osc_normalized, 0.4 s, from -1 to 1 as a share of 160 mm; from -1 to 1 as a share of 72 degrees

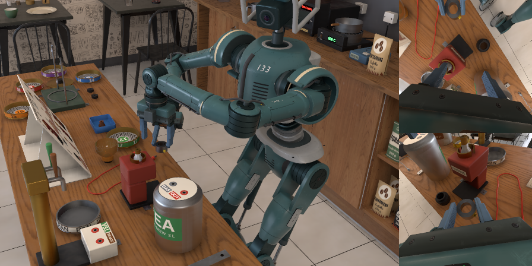R 418 -99 127, 53 61 -58, 75 -66 -1, 42. L 485 24 227, 1 -1 -100, -56 83 -1, 82. Base. Camera 961 1170 934, -42 -77 -49, -88 47 1

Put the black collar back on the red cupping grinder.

[0.000, 0.000, 0.000, 0.000, 0.000, 0.000, 0.41, -0.179, 0.082, -0.110, -0.002, 0.004, 0.559, -0.49, 0.000, 0.000, 0.000]
